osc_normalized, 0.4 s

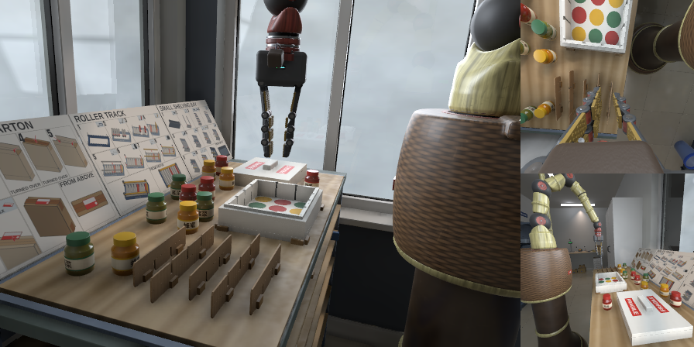R 399 298 259, -1 -2 -100, -95 -31 1, 22. Base. Camera 102 972 395, 43 -87 -26, -89 -46 6

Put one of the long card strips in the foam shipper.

[0.053, 0.613, -0.188, -0.004, -0.004, -0.194, 0.66, 0.000, 0.000, 0.000]
